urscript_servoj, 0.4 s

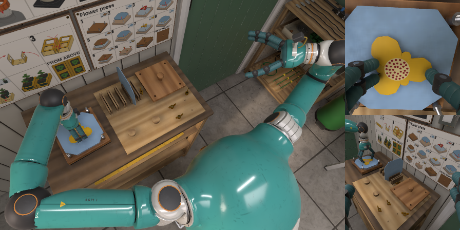R joints 48 86 63 137 -61 81 -68, 317 -218 390, 66 67 -34, 74 -65 15, 126, tips 0 -75 146, 12 74 147, -12 74 147. L joints 117 92 -87 100 -77 83 35, 516 370 65, 1 -1 -100, 100 3 1, 61, tips 0 39 145, 12 -39 146, -12 -39 146. Torso joints 350. Base. Camera 83 292 892, 32 -31 -89, -54 -84 10
servoj([0.8385, 1.4938, 1.1031, 2.3903, -1.0701, 1.4139, -1.1912]) # right
rq_move(0) # right
set_thumb([0.000, -0.075, 0.146]) # right
set_index([0.012, 0.074, 0.147]) # right
set_middle([-0.012, 0.074, 0.147]) # right
servoj([2.0498, 1.6093, -1.5178, 1.7453, -1.3441, 1.4542, 0.6074]) # left
rq_move(131) # left
set_thumb([0.000, 0.039, 0.145]) # left
set_index([0.012, -0.039, 0.146]) # left
set_middle([-0.012, -0.039, 0.146]) # left
set_torso([0.350])
set_base([0.000, 0.000, 0.0000])

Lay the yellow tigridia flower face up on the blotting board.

servoj([2.0498, 1.6101, -1.5172, 1.7458, -1.3436, 1.4543, 0.6076]) # left
rq_move(118) # left
set_thumb([0.000, 0.044, 0.145]) # left
set_index([0.012, -0.043, 0.146]) # left
set_middle([-0.012, -0.043, 0.146]) # left
set_base([0.000, 0.000, 0.0001])
